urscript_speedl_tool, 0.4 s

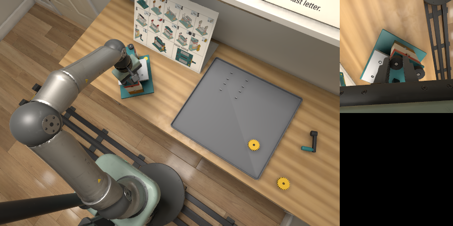R -275 820 416, 0 100 0, -74 0 -68, 24. Base. Camera 958, -13 95 29, 99 14 0

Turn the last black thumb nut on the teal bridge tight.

speedl(in_tool([0.000, 0.000, -0.001, 0.01, 0.01, -0.94]), a=5)
rq_move(173)
set_base([0.000, 0.000, 0.000])
